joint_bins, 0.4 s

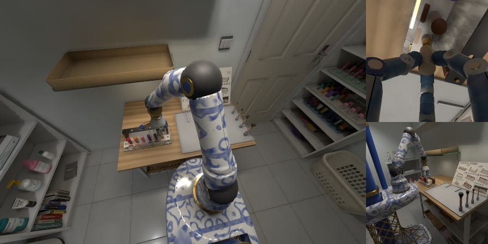R joints -10 28 21 113 -15 40 50, 440 193 123, 2 1 -100, 98 -18 2, 14, tips 0 -15 145, 13 7 146, -13 8 146. Torso joints 506. Base. Head -11 54. Camera 12 137 771, 58 -12 -80, -20 -98 0

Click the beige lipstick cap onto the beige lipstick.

126 132 126 129 126 123 130 1 128 128 128 128 128 128 128 128 128 128 128 128 128 128 128
